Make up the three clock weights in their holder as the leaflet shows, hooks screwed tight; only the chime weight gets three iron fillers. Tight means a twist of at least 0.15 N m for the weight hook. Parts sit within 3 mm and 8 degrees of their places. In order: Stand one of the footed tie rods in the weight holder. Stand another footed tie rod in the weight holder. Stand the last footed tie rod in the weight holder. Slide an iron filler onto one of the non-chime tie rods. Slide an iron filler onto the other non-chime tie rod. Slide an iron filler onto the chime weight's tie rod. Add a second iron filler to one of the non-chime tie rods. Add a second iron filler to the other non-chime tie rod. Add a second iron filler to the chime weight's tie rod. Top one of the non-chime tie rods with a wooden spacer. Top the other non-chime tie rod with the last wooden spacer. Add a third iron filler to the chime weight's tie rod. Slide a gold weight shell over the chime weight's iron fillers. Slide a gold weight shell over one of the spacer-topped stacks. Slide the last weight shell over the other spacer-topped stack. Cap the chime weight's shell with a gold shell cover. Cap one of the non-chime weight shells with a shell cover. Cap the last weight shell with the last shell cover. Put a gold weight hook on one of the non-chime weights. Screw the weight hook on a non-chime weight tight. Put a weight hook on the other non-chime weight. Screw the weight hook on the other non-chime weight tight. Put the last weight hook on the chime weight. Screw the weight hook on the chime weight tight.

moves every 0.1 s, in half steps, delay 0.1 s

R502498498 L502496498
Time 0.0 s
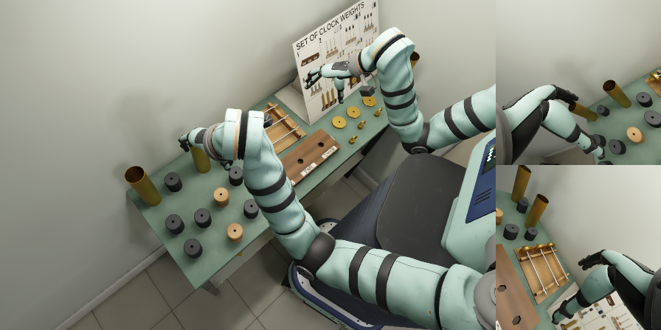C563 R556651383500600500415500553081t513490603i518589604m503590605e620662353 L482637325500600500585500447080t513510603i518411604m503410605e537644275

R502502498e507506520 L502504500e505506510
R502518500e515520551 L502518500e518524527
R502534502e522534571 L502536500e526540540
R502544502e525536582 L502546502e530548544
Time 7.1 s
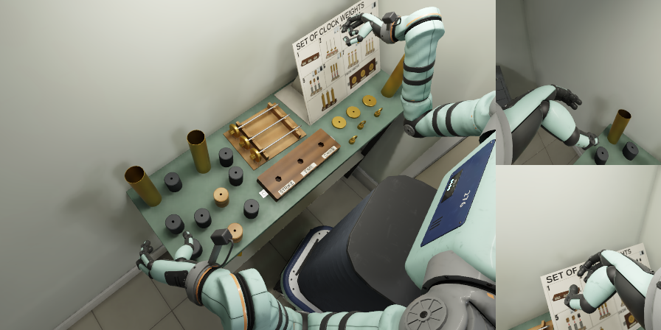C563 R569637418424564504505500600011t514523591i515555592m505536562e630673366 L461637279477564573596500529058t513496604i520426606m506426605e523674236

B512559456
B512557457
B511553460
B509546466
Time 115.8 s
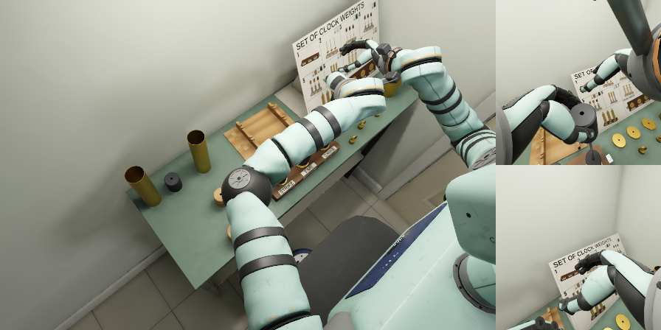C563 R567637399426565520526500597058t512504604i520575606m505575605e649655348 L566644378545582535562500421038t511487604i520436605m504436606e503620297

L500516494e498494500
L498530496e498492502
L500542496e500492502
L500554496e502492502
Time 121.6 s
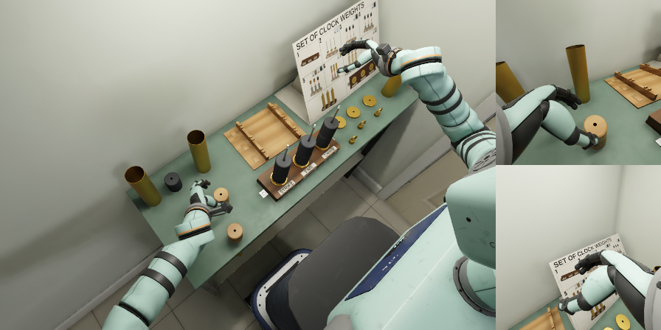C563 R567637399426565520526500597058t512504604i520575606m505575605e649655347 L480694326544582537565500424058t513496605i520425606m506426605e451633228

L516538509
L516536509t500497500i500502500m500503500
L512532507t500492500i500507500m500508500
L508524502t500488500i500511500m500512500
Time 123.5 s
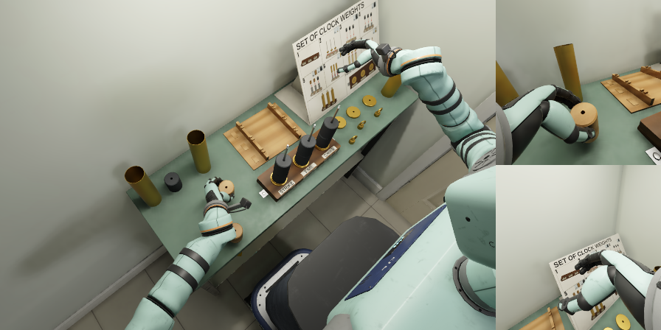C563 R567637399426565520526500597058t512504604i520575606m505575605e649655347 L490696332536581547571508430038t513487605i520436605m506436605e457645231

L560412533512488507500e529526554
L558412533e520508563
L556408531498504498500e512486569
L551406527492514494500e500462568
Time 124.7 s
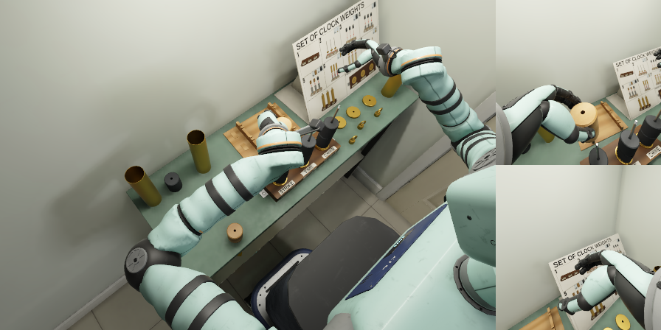C563 R567637399426564520526500597058t512504604i520575606m505575605e649655347 L524642348545582535562500421038t513487605i520436605m506436605e463629268

hold
hold
hold
L515500491
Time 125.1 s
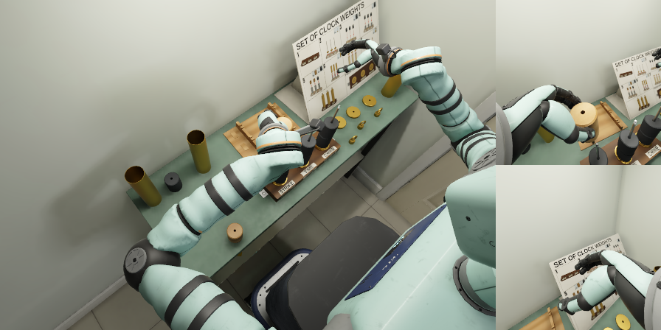C563 R567637399426565520526500597058t512504604i520575606m505575605e649655347 L524642348545582535562500421038t513487605i520436605m506436605e463629268

L525502481
L523506481
L517512487
L509516490
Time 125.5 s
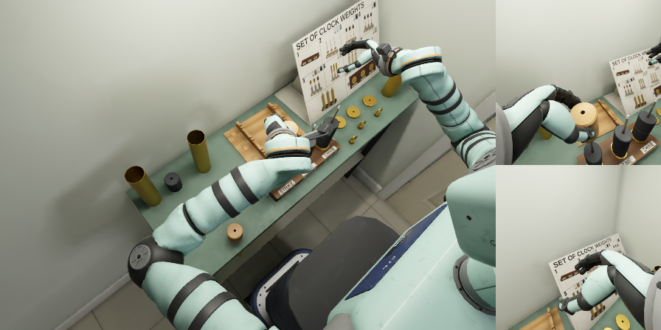C563 R567637399426565520526500597058t512504604i520575606m505575605e649655347 L528644345545582535562500421038t513487605i520436605m506436605e465630269

L502522494
L500532498
L500546498
L500568498
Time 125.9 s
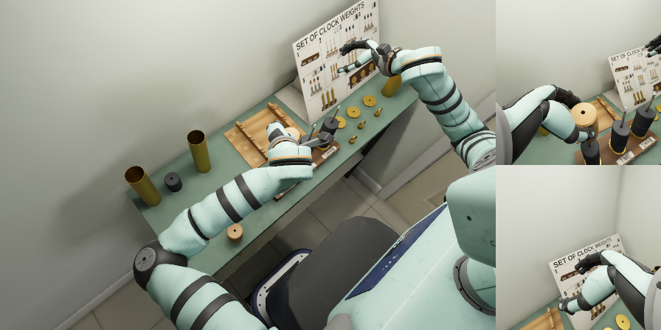C563 R567637399426565520526500597058t512504604i520575606m505575605e649655347 L529651345545582535562500421038t513487605i520436605m506436605e466636267

L500580498
L502560496e507532480
L500530496e503512490
L500510498e500506496
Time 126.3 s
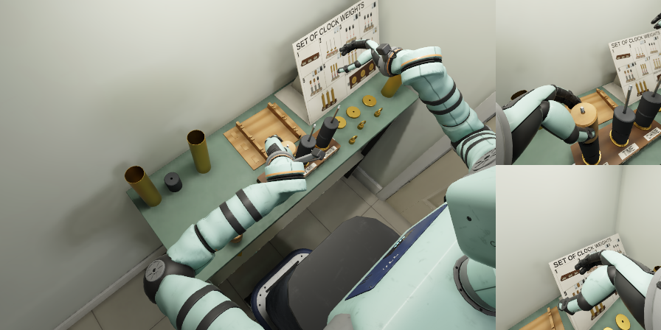C563 R567637399426565520526500597058t512504604i520575606m505575605e649655347 L529666345545582535562500421038t513487604i520436605m506436605e468644263

Le500502500
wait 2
Lt502478495i498511498m500511497
Lt501493499i499504499m500504499
Lt500501500i500499500m500499500
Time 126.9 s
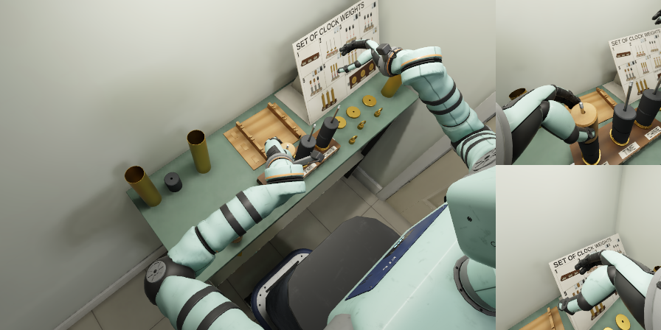C563 R567637399426565520526500597058t512504604i520575606m505575605e649655347 L529667345545582535562500421041t513489605i520435605m506435605e468644263

Lt500501500i500499500
Lt500501500i500498500m500498500
Lt500501500i500498500m500498500
Lt500505500i500494500m500494500
L496498494t500509500i500491500m500491500
L479502479500504496500t500506500i500493500m500493500
L462510462501510490500
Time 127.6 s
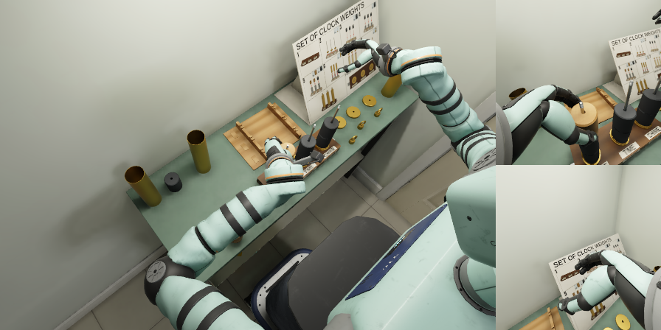C563 R567637399426565520526500597058t512504604i520575606m505575605e649655347 L528667344546582535561499421055t513496605i520427606m506427605e466644260

L447520445499514486500
L438530436499518486500t500499500e448480401
L436534434499518486500
L436536434497514486500
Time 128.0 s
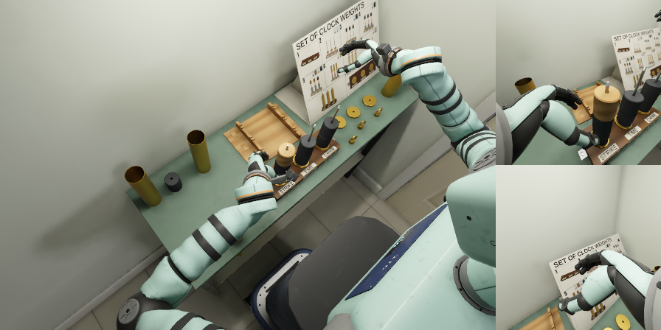C563 R567637399426564519526500597058t512504604i520575606m505575605e649655347 L518672334556578530553494415058t513497605i520425606m506426605e458642244

L436536436
L438534434
L444536429500492504500
L450538425501484512500
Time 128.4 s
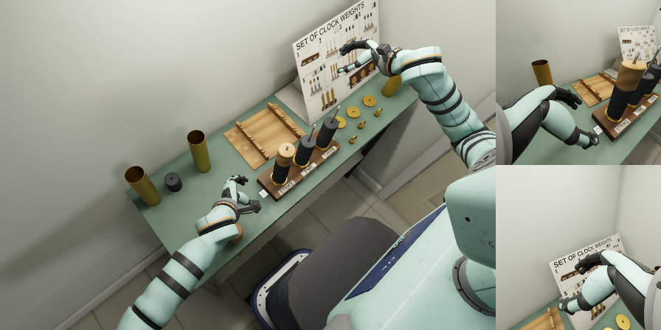C563 R567637399426565519526500597058t512504604i520575606m505575605e649655347 L502681317561575526548490413058t513496605i520425606m506425605e452636218

L456540423501480516500
L464540426501480516500
L475536444501482514500
L486530463501488510500
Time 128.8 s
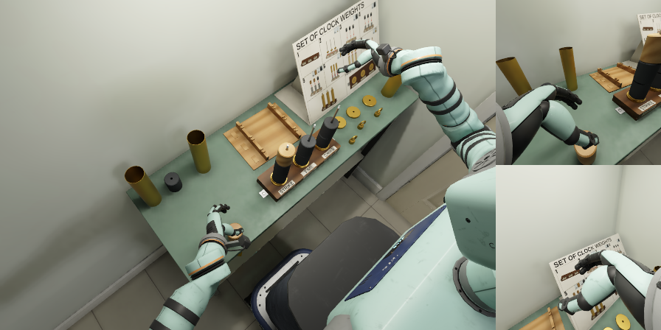C563 R567637398426565520526500597058t512504604i520575606m505575605e649655347 L493690302548580535561497421058t513496605i520425606m506425605e458640200

L493518482500494506500e511508483
Le502500498
hold
L502498498
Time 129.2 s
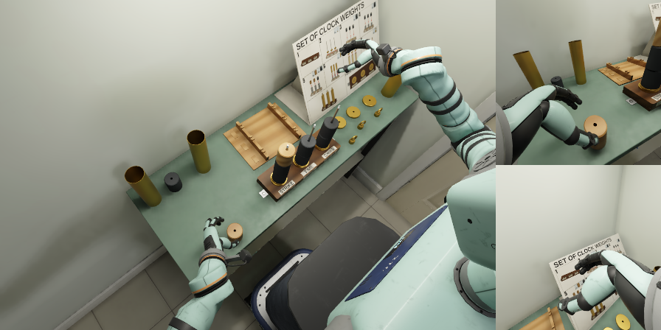C563 R567637399426565520526500597058t512504604i520575606m505575605e649655347 L491694298544582537564500424058t513496605i520425606m506425605e459641197

L504500498
L508516502
L514532505
L516538507
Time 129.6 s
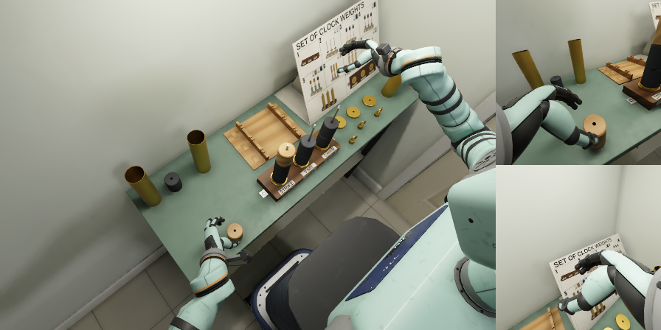C563 R567637398426565520526500597058t512504604i520575606m505575605e649655347 L492697299544582536564500423058t513496605i520425606m506425605e461645198

L516538509t500497500i500502500m500503500
L512532507t500492500i500508500m500508500
L510524503t500488500i500511500m500512500e510518507
L506512500t500489500i500511500m500511500e504508504
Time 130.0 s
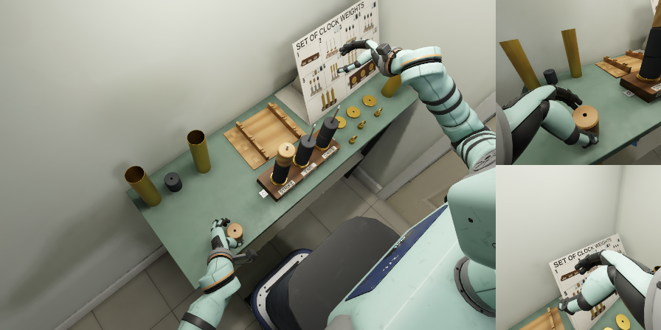C563 R567637399426565520526500597058t512504604i520575606m505575605e649655347 L495705301544582536564500423048t513491605i520430606m506431605e465651200

Lt500494499i500502499m500503499e500502502
Lt501485497i499505499m499506498
Lt502475494i499509498m499510496
Lt501474493i499512498m499512496
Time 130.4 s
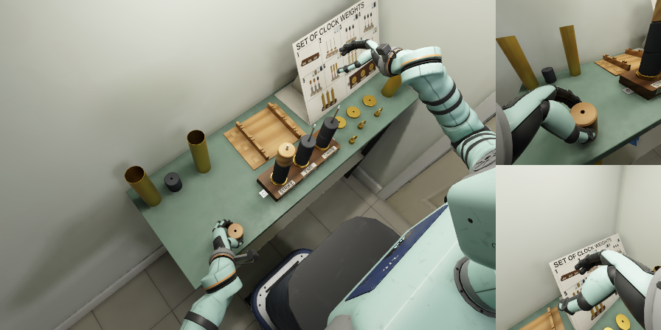C563 R567637399426565520526500597058t512504604i520575606m505575605e649655347 L495706301544582537564500423040t513487604i520434605m505434605e465651200

Lt501473493i499514498m500515496
hold
hold
Lt502476494i498512498m500513497
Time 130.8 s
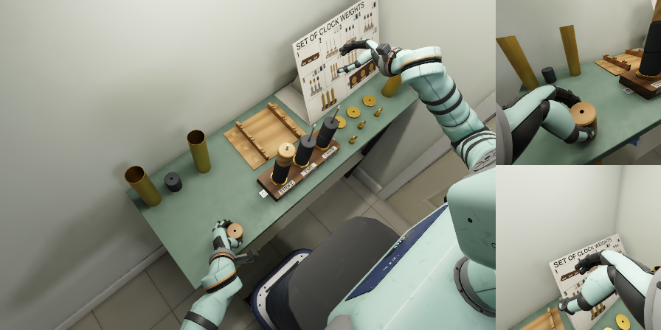C563 R567637399426565520526500597058t512504604i520575606m505575605e649655347 L495706301544582537564500423038t513486604i521435605m506435605e465651200

Lt501481496i498509499m499511498
L504480504
L507450514
L512426527500498500500m500511497
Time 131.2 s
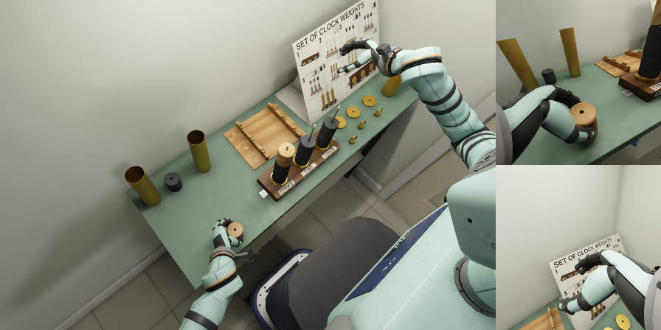C563 R567637398426565520526500597058t512504604i520575606m505575605e649655347 L496701302544582537564500424039t513486604i520435606m505435605e463650202

L522412541t501479496i499510498e475488551
L527408550t501477495i499512498m500513497e474488567
L527408552500498498500t502474493i499513497m500514496e482492577
L529410552498498498500t502472492e485492585
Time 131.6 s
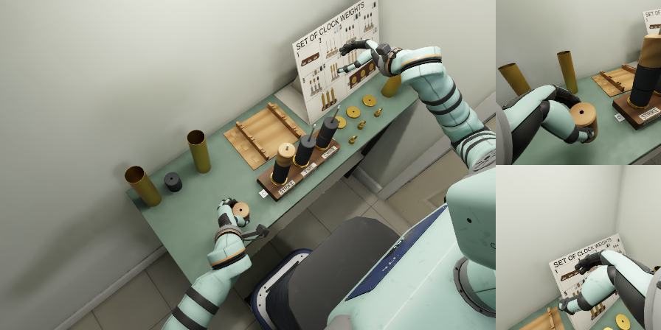C563 R567637399426565520526500597058t512504604i520575606m505575605e649655347 L501682313544582537566499425038t512486604i520435605m505435605e459648215

L531412554e489488594
L535412554m500514496e494482598
L535412554e498474600
L535414552e502468602
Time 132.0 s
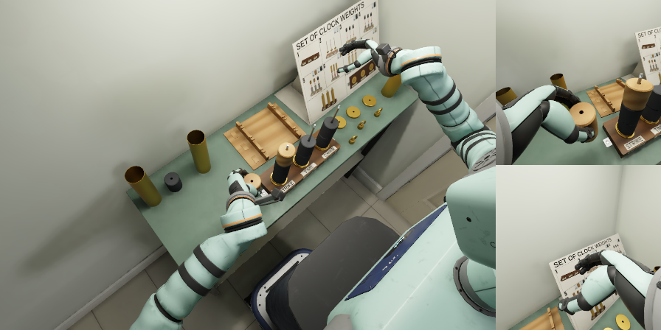C563 R567637399426565520526500597058t512504604i520575606m505575605e649655347 L508663326544582536566498425038t512486604i520435605m505435605e457644237

L539416552e508462603
L545420557e516456601
L551426559
L559442561502504500500
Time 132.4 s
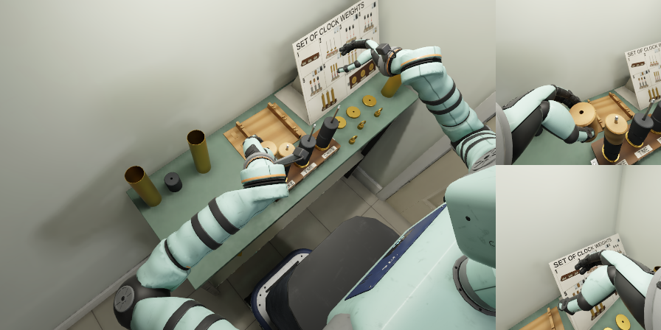C563 R567637399426565520526500597058t512504604i520575606m505575605e649655347 L518646339544582536566498425038t512486604i520435605m505435605e461634260

L566460566502506500500
L570478568502504500500
L572496570504504500500
L568506566504504500500
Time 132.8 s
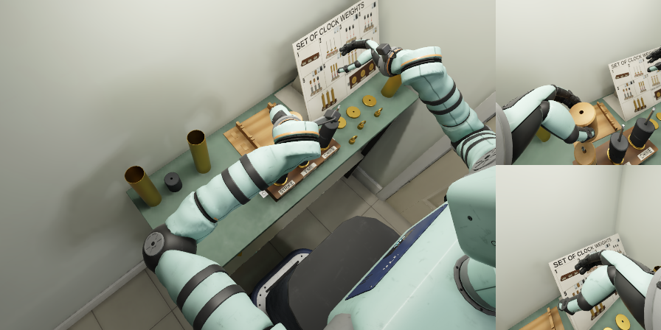C563 R567637399426565520526500597058t512504604i520575606m505575605e649655347 L532641353545582535563498423038t512486604i520435605m505435605e469630274

L559506555
L540504536
L515502513
L500498500
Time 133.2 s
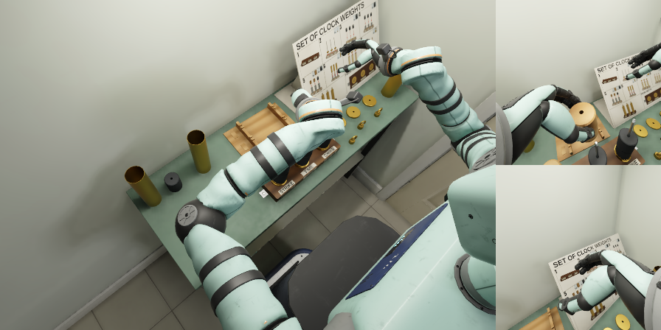C563 R567637399426565520526500597058t512504604i520575606m505575605e649655347 L543643364545582535562499422038t512486604i520435605m505435605e482629285

hold
hold
hold
L515500489500500502500
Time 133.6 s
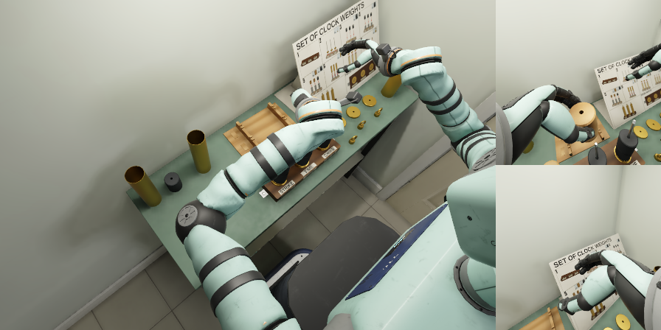C563 R567637399426565520526500597058t512504604i520575606m505575605e649655347 L543643364545582535562500422038t512486604i520435605m505435605e482630285

L529502482498500504500
L527504484496500506500
L517510487496500506500
L508516492
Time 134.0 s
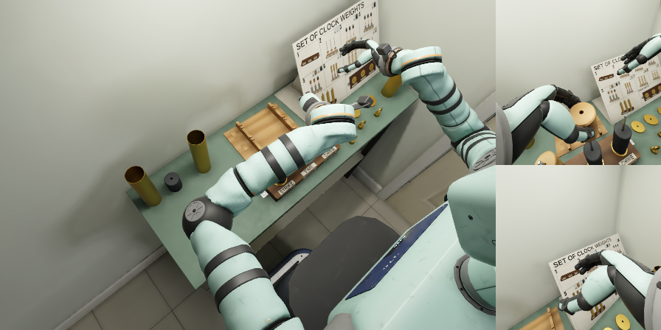C563 R567637399426565520526500597058t512504604i520575606m505575605e649655347 L548644361542584533562500422038t512486604i520435605m505435605e485630287

L502522496
L498532496
L498546496
L500568496e501530486
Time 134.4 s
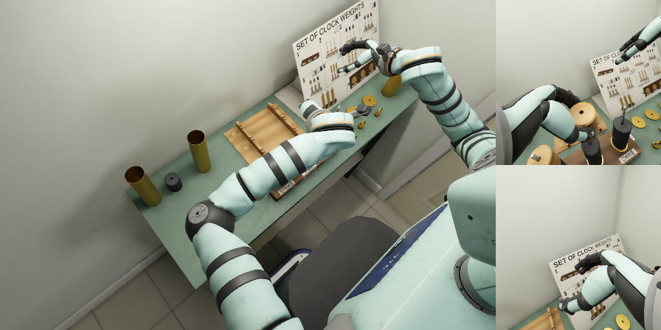C563 R567637399426565520526500597058t512504604i520575606m505575605e649655347 L548653361542585533562500422038t512486604i520435605m505435605e486634285

L500580496
L498558498
L500528496
L500510496
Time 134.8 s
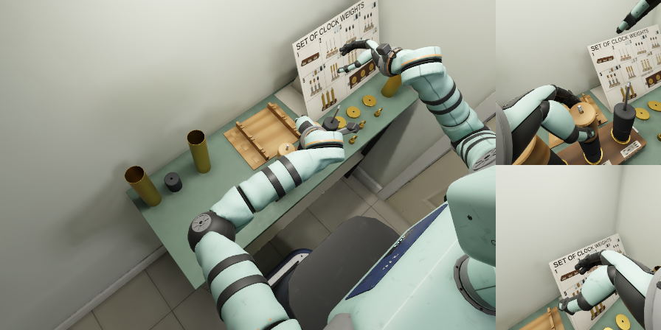C563 R567637399426565520526500597058t512504604i520575606m505575605e649655347 L549666361542585533562500422038t512486604i520435605m505435605e486640282

hold
hold
L500498498500502502500t501486497i499507499m500508498
Lt500501500i500501500m500501500
L500498498500500500500i500499500m500499500
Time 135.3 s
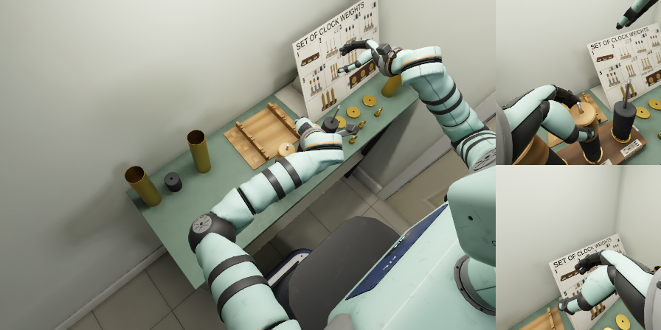C563 R567637399426565520526500597058t512504604i520575606m505575605e649655347 L549667361541585533562500421039t513487604i520435605m505435605e486640282

Lt500501500i500498500m500498500
Lt500501500i500497500m500498500
Lt500502500i500497500m500497500
Lt500509500i500492500m500492500
L494494494t500508500m500493500
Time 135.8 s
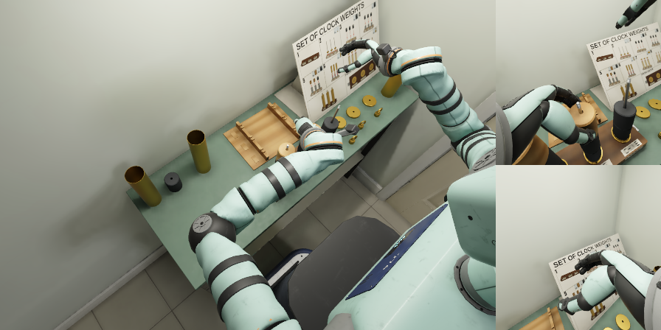C563 R567637399426565520526500597058t512504604i520575606m505575605e649655347 L549667361541585533562500421046t513490604i520431605m505431606e486640282

L473480478494496502500t500505500i500496500
L450464463490490501500i500499500e465484488
L434450456486484497500e455474483
L422444456480478493500
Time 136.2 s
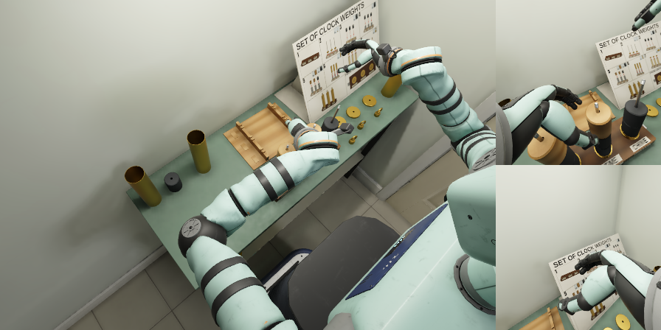C563 R567637399426565519526500597058t512504604i520575606m505575605e649655348 L539660354540587530567495426058t513497605i520426605m505425605e479637279

L414444457478474491500
L408450461476474491500
L404466466478480493500
L400482470480486495500
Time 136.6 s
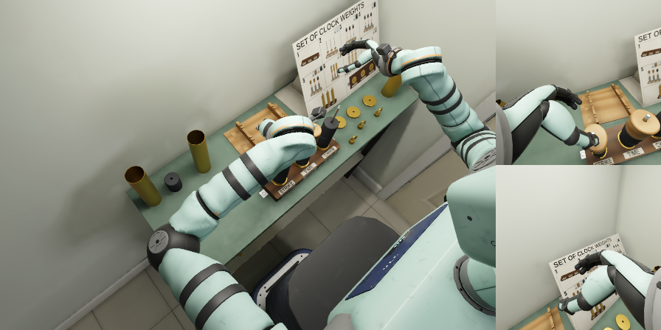C563 R567637399426564520526500597058t512504604i520575606m505575605e649655347 L522651347541588524577480440058t513497605i520426605m505425605e471631275

L395498476482492501500
L397514480486498505500
L399526484490502507500
L403534488493506512500
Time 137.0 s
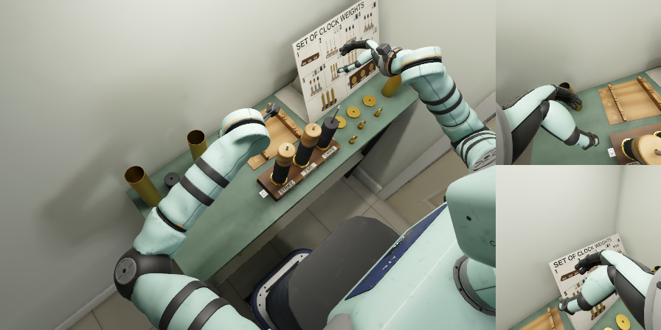C563 R567637399426565519526500597058t512504604i520575606m505575605e649655347 L499653342539591515580474446058t513497605i520426605m505425605e461628264

L404542491495510514500e488530457
L406546493497514516500e494534462
L410550495499516518500
L412554497501516520500
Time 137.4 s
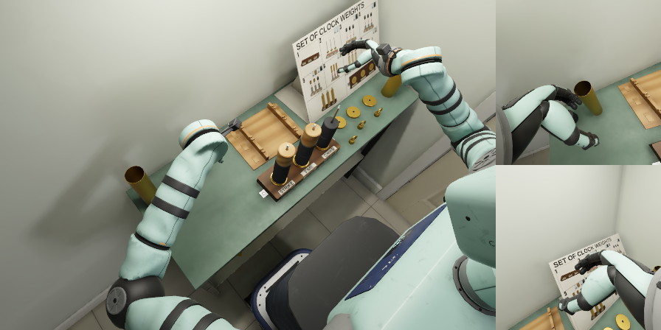C563 R567637399426565520526500597058t512504604i520575606m505575605e649655347 L474665341529595507577481438058t513497605i520426605m505425605e457635253

L414558499501516520500
L418560499501516520500
L420564499503518520500
L428568502503518520500
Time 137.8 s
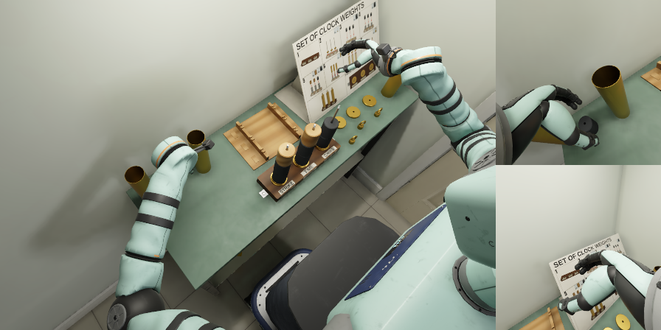C563 R567637399426565520526500597058t512504604i520575606m505575605e649655347 L455679341516599504570492429058t513497605i520426605m505425605e457639247

L446566503503512518500
L464560502501508514500
L484534501502504508500
L498508500502502504500
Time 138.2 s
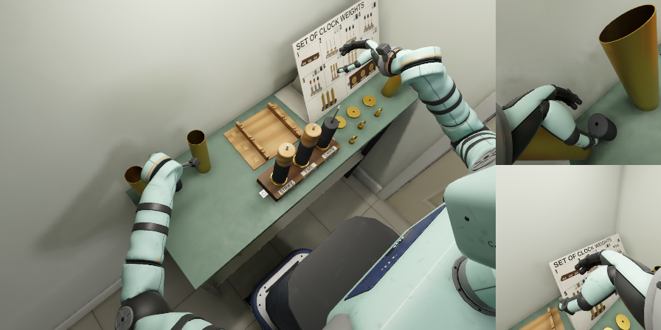C563 R567637399426565520526500597058t512504604i520575606m505575605e649655347 L445692341506600504565499424058t513497605i520426605m505425605e459643247

hold
hold
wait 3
L502498498
hold
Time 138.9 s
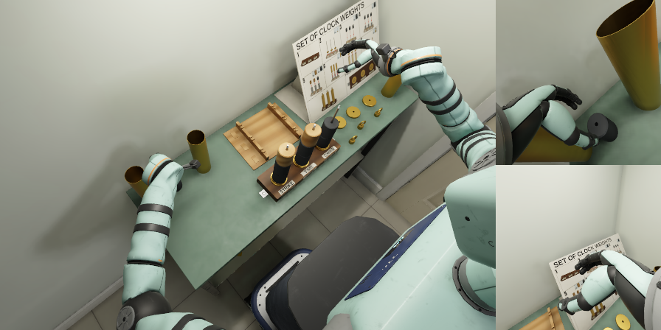C563 R567637399426565520526500597058t512504604i520575606m505575605e649655347 L446692342505600504564500424058t513497605i520426605m505425605e459643247

hold
L502516498
L504536498
L504544496
L502542496t500497500i500503500m500503500
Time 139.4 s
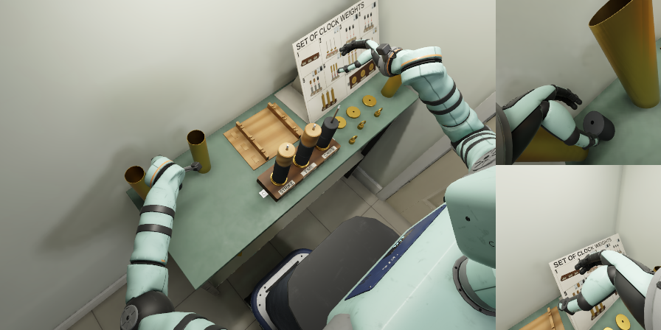C563 R567637399426565520526500597058t512504604i520575606m505575605e649655347 L446698342506600504564500424058t513497605i520426605m505425605e461646247

L502534498t500492500i500509500m500508500
L502526498t500488500i500512500m500512500
L502512498t500489500i500512500m500512500
Lt500490500i500505500m500506500
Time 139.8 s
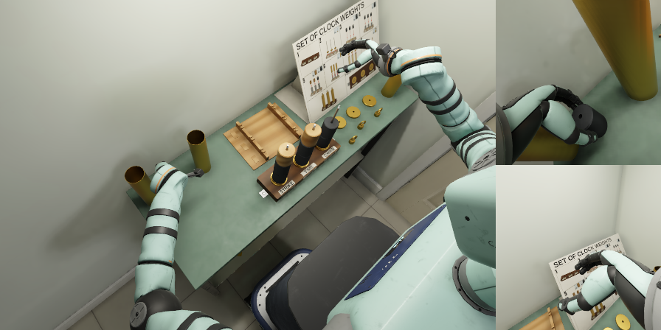C563 R567637399426565520526500597058t512504604i520575606m505575605e649655347 L447705342506600504564500423041t513488605i520434605m505434606e463649248

Lt500496500i499503500m500503499
Lt501483497i499508498m500508497
Lt503471492i498515497m500514495
Lt503469490i498516496m500516494
Lt503467489i498519495m499518494
hold
Li498518496
hold
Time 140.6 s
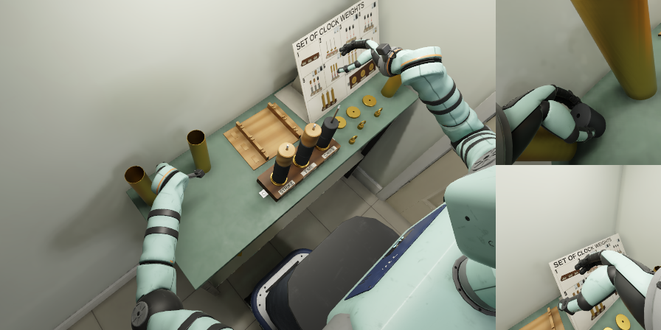C563 R567637399426565520526500597058t512504604i520575606m505575605e649655347 L447705342505600504564500423037t513486605i520436605m504436605e463649248

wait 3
L498496496
hold
hold
Lt501468490
hold
L500494498
L500488498502498500500
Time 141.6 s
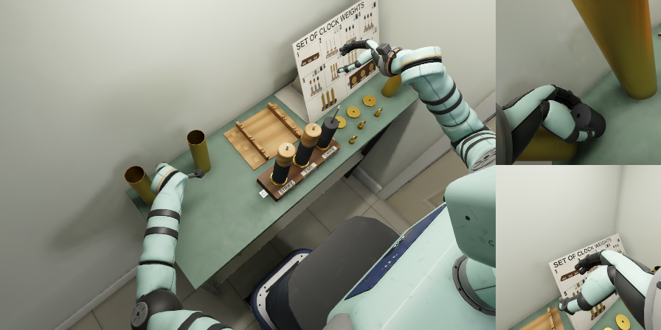C563 R567637399426565520526500597058t512504604i520575606m505575605e649655347 L446705341505600504564500424037t513486605i520436605m504436605e463649248

L500480496
L504470496502496498500
L510460493504492496500e488488491
L519444483506488496500
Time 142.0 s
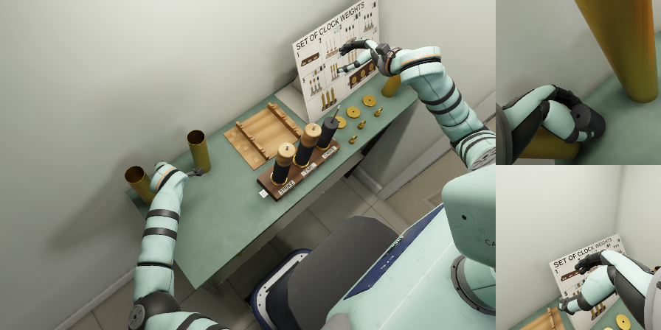C563 R567637399426565520526500597058t512504604i520575606m505575605e649655347 L447702341506600506567500425037t512486605i520436605m504436605e463648247

L528438474508480496500
L532440464512474495500
L529440456514470493500
L519438453516470493500
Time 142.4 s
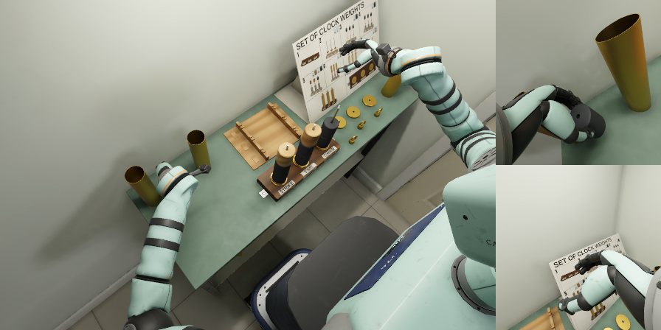C563 R567637399426565520526500597058t512504604i520575606m505575605e649655347 L453690335508599515578503438037t512486605i520437605m504436605e460648240

L507436452518472493500
L497432452520472493500
L487426449522474493500
L479424449522474493500
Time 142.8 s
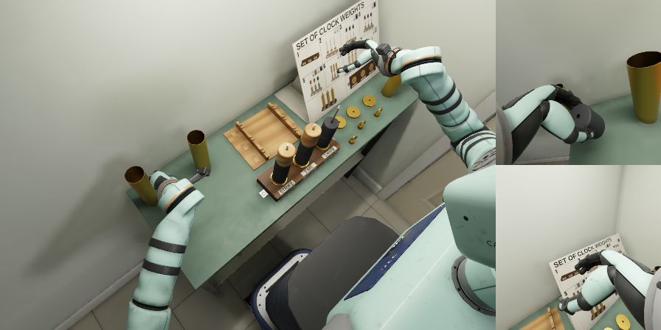C563 R567637399426565519526500597058t512504604i520575606m505575605e649655347 L453676325508594532590507457037t511486605i520437605m504436605e459650230

L475426448523474491500
L471426448525476491500t505468489e491482451
L469428448524476493500e493478448
L469432446525476491500e497480448
